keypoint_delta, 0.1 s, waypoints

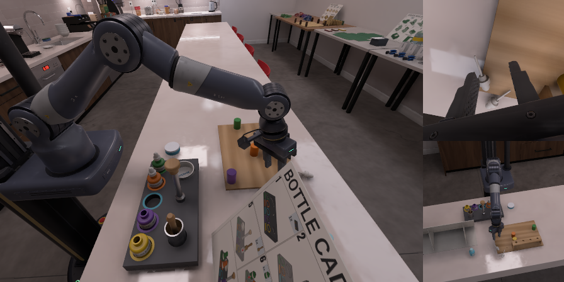R 173 429 388, 18 98 -2, -53 12 84, 41. Base. Camera 508, -3 63 77, 100 4 0

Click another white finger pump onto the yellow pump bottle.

R543529470523498541529482547 B500500500
